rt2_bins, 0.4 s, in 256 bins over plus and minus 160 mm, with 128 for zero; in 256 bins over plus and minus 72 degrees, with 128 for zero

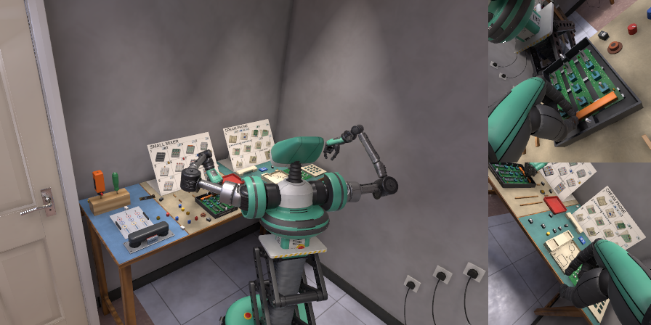R 336 -327 291, 3 1 -100, 64 77 2, 7, tips 15 31 124, 15 62 125, 7 44 74, -10 40 66, -21 39 59. L 436 313 40, 0 0 -100, 89 46 0, 0, tips 16 -40 123, 16 -54 125, 7 -45 67, -10 -42 59, -22 -41 53. Base. Camera -1140 617 1065, 85 -26 -45, -25 -97 8

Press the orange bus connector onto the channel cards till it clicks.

0 151 183 113 128 128 137 231 128 128 128 128 128 128 128 128 128 128 128 128 128 128 128 128 128 136 128 128 129 231 128 136 130 127 118 129 128 129 133 128 129 132 129 129 132 128 128 128
